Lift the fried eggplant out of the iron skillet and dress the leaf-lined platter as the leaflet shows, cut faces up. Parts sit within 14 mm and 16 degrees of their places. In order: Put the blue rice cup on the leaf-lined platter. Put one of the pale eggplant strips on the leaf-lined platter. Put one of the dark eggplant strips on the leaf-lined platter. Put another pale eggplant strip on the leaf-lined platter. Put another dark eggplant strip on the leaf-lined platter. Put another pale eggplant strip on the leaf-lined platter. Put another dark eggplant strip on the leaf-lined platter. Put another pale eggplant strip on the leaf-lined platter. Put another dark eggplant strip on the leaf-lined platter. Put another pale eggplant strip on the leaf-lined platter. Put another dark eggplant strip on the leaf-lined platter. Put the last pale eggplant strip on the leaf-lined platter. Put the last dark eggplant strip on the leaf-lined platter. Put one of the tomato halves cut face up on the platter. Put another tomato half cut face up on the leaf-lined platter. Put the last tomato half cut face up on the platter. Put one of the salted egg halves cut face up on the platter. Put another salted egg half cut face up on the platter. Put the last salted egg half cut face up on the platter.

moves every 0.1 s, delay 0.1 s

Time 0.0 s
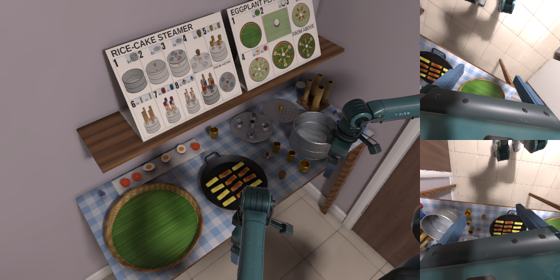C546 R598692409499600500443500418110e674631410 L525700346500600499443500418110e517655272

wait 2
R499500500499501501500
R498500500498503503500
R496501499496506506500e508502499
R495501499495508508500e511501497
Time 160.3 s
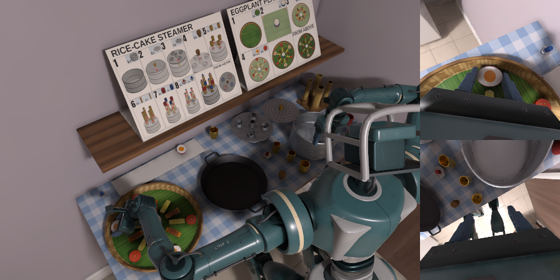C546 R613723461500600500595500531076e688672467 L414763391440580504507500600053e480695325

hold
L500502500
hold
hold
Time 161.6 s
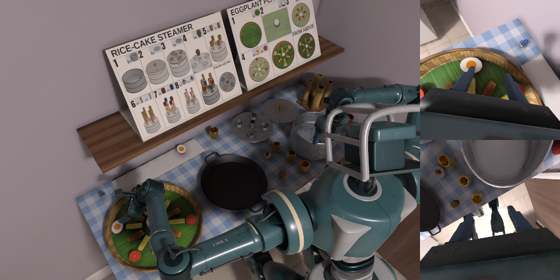C546 R613723461500600500595500531076e688672467 L423755408439579506510500599065e476698335

L528500550500503501500e488506538
L527500549500502501500e490505541
L527500550501503502500e493506543
L528500549501503502500e495505544
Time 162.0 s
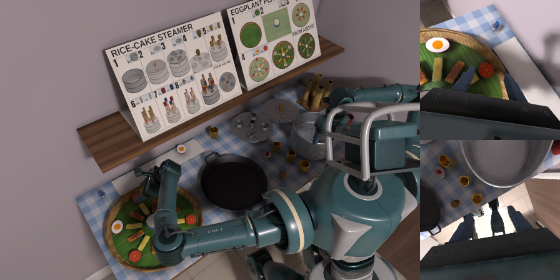C546 R613723461500600500595500531076e688672467 L435755429437578509514500599065e472701352

L528499549500503502500e498505545
L528499550500503502500
L528501549500502501500
L527500549501502501500
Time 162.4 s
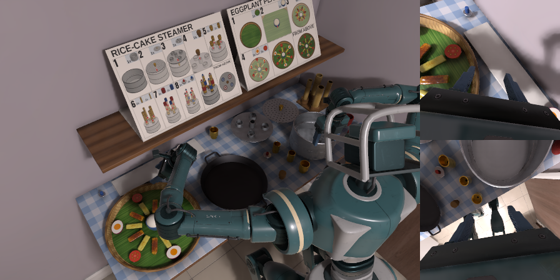C546 R613723461500600500595500531076e688673467 L447755450436576512518500598065e472703373

L528500550501503502500
L527500549500503502500
L527500549500503501500
L526500545501503501500
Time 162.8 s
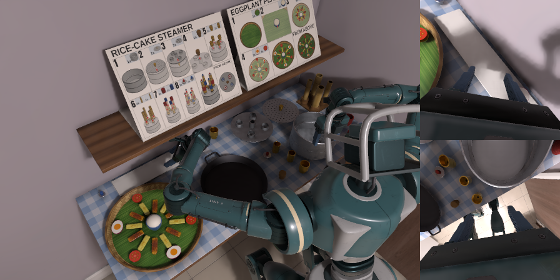C546 R613723461500600500595500531076e688673467 L461755474435574514522501598065e479706394

L520502535
L514504524501502501500
L507503512
L502501504
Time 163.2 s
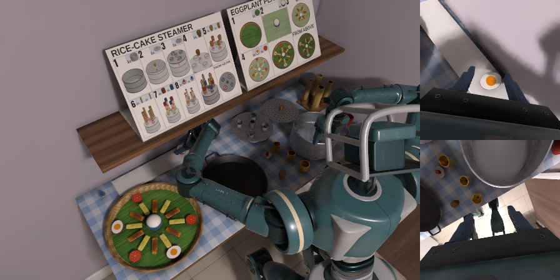C546 R613723461500600500595500531076e688673467 L467756485434573517525500597065e484707404

L500500501500500500500
hold
hold
L500505498500498500500
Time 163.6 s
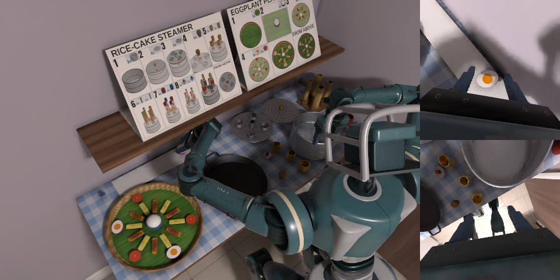C546 R613723461500600500595500531076e688673467 L467756485434573517525500597065e485707404

L500511497500497500500
L500513498500498500500
L500512500500499500497
L501508500
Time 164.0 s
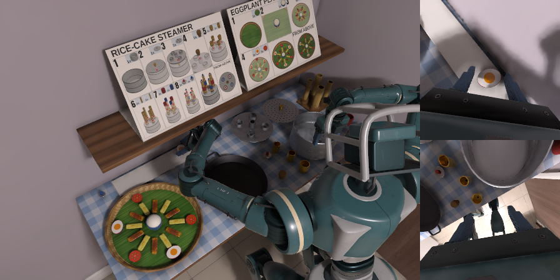C546 R613723461500600500595500531076e688673467 L467761484434573515522500598064e485709405

L501504500500500500497
hold
L500500500500500500497
hold
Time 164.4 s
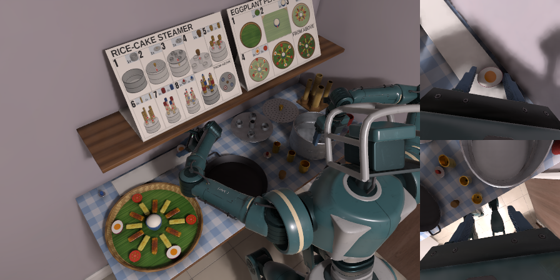C546 R613723461500600500595500531076e688673467 L468762484434573514521500598056e486710405

L500500500500500500497
hold
L500500500500500500497
hold
L500500500500500500497
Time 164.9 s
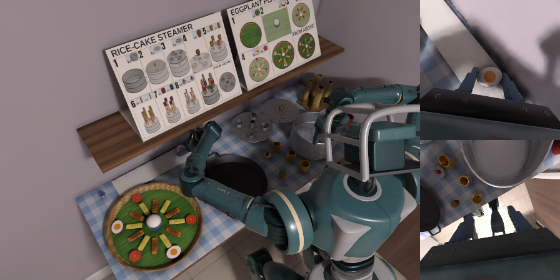C546 R613723461500600500595500531076e688673467 L468762484434573514521500598051e486710405

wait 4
L500491500
L500483499500501500500
L499482494500504500500
L497487488500509500500
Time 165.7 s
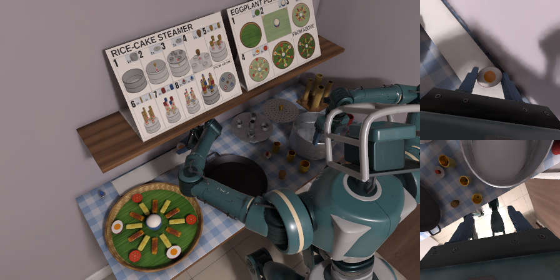C546 R613723461500600500595500531076e688673467 L467756483434573517526500597051e484707403

L497493486500514500500
L498496486500517500500
L498498486500518500500e485492467
L498499486500519500500
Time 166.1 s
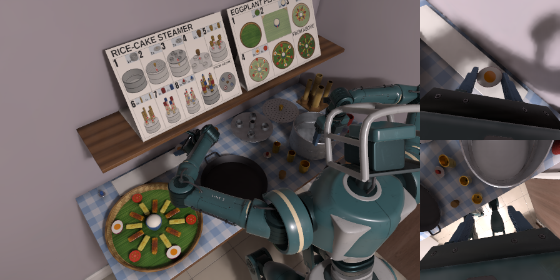C546 R613723461500600500595500531076e688672467 L466755477440573532546500589051e477705389

L498499487500519500500
L498500486500519500500
L499500486500519500500
L499500486500518500500
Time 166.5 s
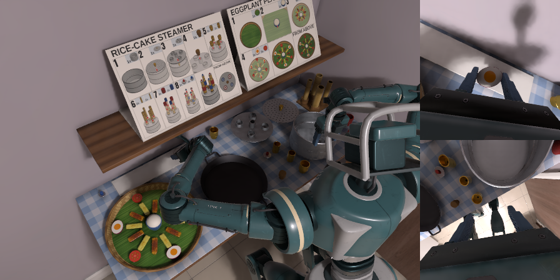C546 R613723461500600500595500531076e688672467 L466754471452573549572500569051e472703374

L499500486500518499500
L499500485500519499500
L499500485500519500500
L499500485500519500500
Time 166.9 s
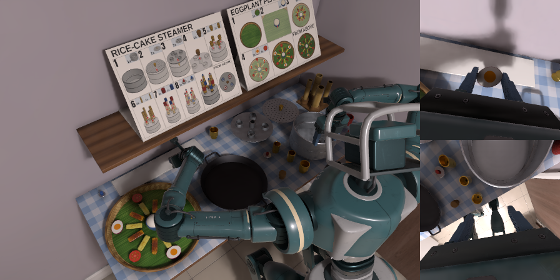C546 R613723461500600500595500531076e688672467 L465754465466573559587500550051e471702360

L499500485500519500500
L499500484500519500500
L500500484500518500500
L499500484500518500500
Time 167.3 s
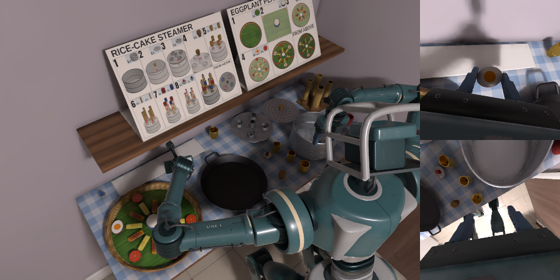C546 R613723461500600500595500531076e688672467 L465754458486573567598500521051e472700348

L499500484500519500500
L499500484500519501500
L499500484500519501500
L500500483500519500500
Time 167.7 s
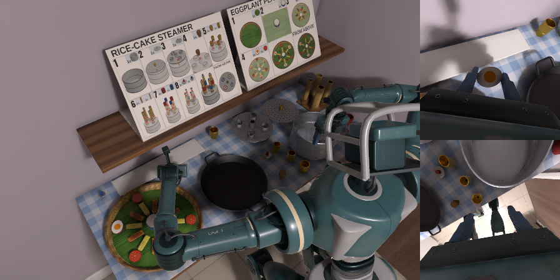C546 R613723461500600500595500531076e688672467 L465754451505573568600500493051e474699341

L500500483500519500500
L501500483500519500500
L500500483500519500500
L500500483500519500500
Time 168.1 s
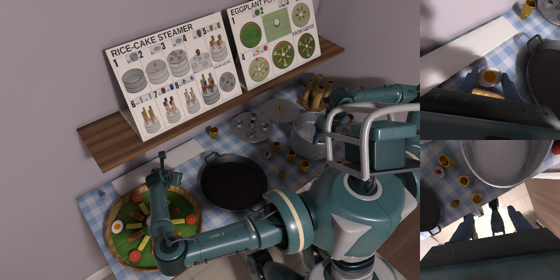C546 R613723461500600500595500531076e688672467 L465754443524573564594500465051e474698338

L500500482500520500500
L500501482500519501500
L500501482500519501500
L500502482499519500500
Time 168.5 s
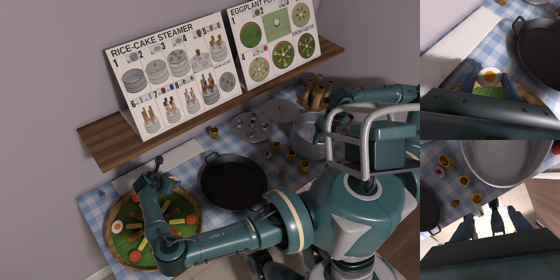C546 R613723461500600500595500531076e688672467 L465754435541573555580500440051e474698338

L500503482499519500500
L499504482500518500500
L499508483500514500500
L499511486499508500500
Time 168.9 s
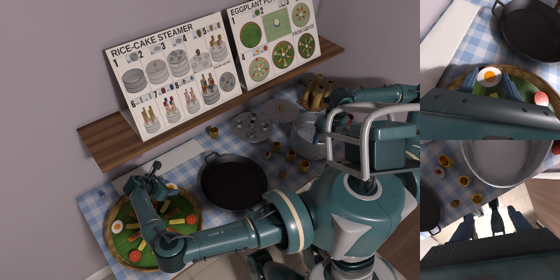C546 R613723461500600500595500531076e688672467 L464757428553573544564500423051e474699341

L499508492499504500500
hold
L500500500
hold
L500500500
L501504501
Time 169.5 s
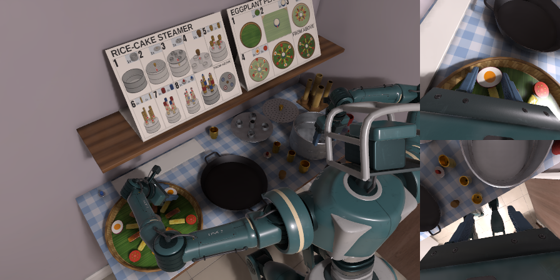C546 R613723461500600500595500531076e688672467 L464758426554573542562500422051e473699342

L503509502
L503512502
L501511501
L500508500
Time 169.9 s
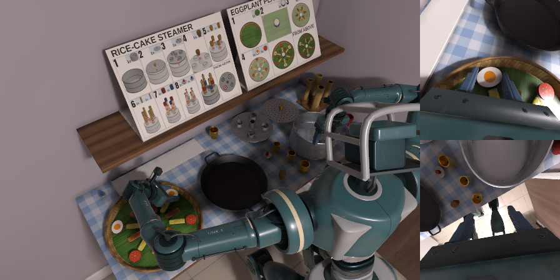C546 R613723461500600500595500531076e688672467 L465763427554573543562500422051e473700343

L500504500500500500508
hold
hold
hold
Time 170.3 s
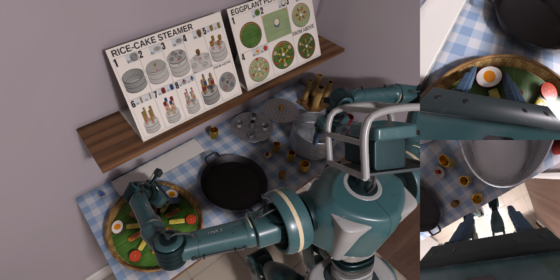C546 R613723461500600500595500531076e688672467 L465763427554573542562500422058e473700343

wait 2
L499491501
L500482501
L504475501500500501500
L511475501498500502500
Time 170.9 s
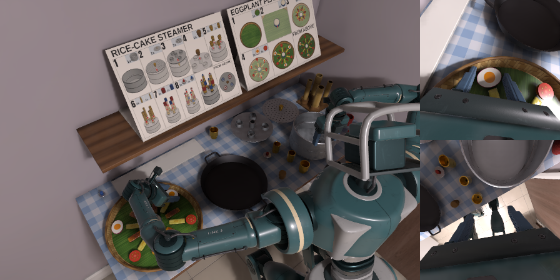C546 R613723461500600500595500531076e688672467 L466757427553573542562500422059e474699341

L522479501495500506500
L534485501491500510500
L540486502490500513500
L542485502489500513521
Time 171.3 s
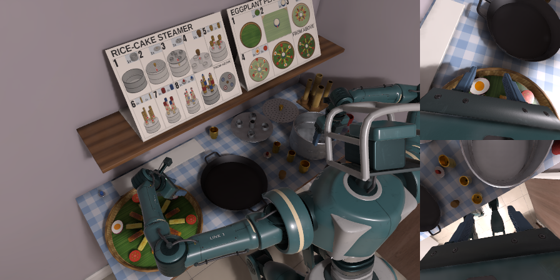C546 R613723461500600500595500531076e688672467 L476750427544583535562500422059e475697337

L541484501489500513500
L541483501489500513500
L541481501489500513500
Re501500500 L541481501488500513500e492494535
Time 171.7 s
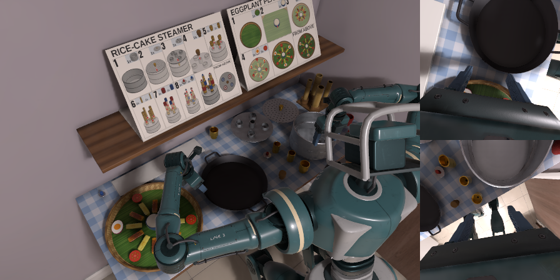C546 R613723461500600500595500531076e688672467 L496742428523595519562501422080e473697343

L541480501488500513500
L538480501489500513500
L532484500490500510500
L523488500493500508500
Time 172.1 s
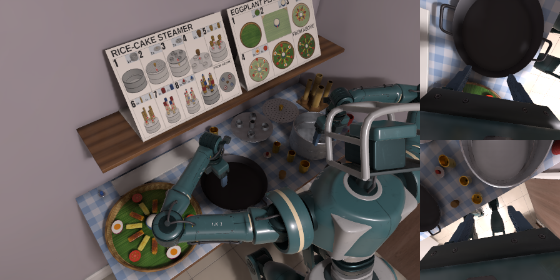C546 R613723461500600500595500531076e688672467 L510735428505600505562501422080e471693363

L513493500496500504500
hold
hold
hold
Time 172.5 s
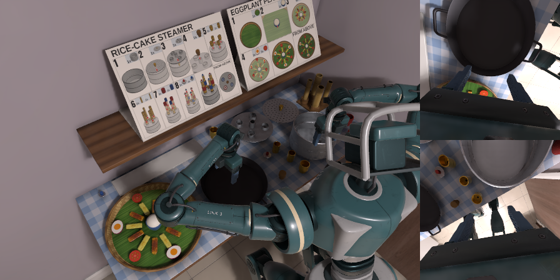C546 R613723461500600500595500531076e688672467 L515732428500600500562500422080e472692368

hold
hold
hold
hold
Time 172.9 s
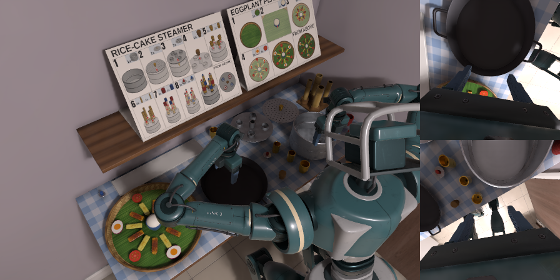C546 R613723461500600500595500531076e688672467 L515732428500600500562500422080e472692368

hold
hold
hold
hold
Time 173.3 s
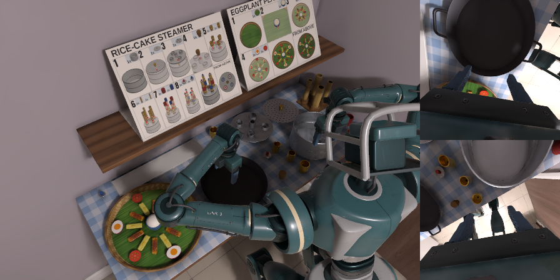C546 R613723461500600500595500531076e688672467 L515732428500600500562500422080e472692368

done
